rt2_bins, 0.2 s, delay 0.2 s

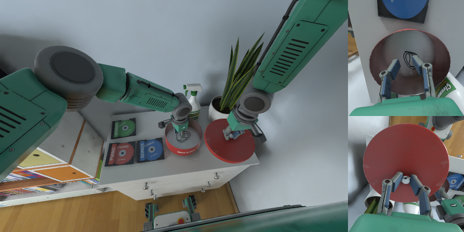R 348 -278 215, 0 0 -100, 1 100 0, 18. L 459 -88 90, 0 0 -100, 94 35 0, 31. Base. Head -9 52. Camera 119 -14 684, 61 -9 -79, -15 -99 0

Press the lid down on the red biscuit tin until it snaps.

0 128 128 128 128 128 128 254 128 130 151 128 128 128 187 128 128 128 128 128
